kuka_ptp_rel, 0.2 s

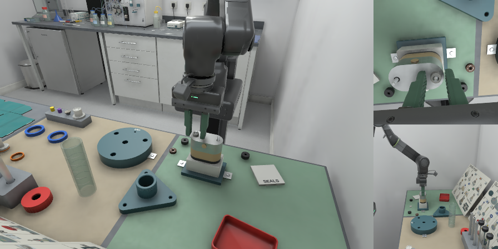R joints -18 35 94 0 52 18, 514 78 974, 0 0 -100, 0 -100 0, 27. Torso joints 500. Base. Camera 940 200 1279, -80 -27 -54, -34 94 2

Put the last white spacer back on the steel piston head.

PTP_REL {A1 0.01, A2 -0.53, A3 -0.19, A4 0.00, A5 0.71, A6 -0.01}
